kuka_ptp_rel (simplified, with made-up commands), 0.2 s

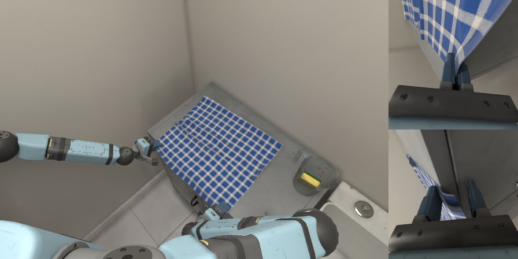R joints 32 57 -108 110 -18 -96 54, 305 -430 889, 60 -60 -53, -37 38 -85, 44. L joints 59 1 -117 66 -18 -28 16, 592 -138 908, 60 -60 -53, -37 38 -85, 2. Torso joints 544. Camera 78 -403 1839, 54 9 -84, 4 -100 -8

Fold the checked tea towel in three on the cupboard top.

R: PTP_REL {A1 0.77, A2 -0.30, A3 -1.14, A4 0.16, A5 -0.40, A6 -1.55, A7 0.46}
R: GRIP(38.1)
L: PTP_REL {A1 -0.04, A2 0.02, A3 0.03, A4 -0.03, A5 -0.08, A6 0.03, A7 0.03}
L: GRIP(0.2)
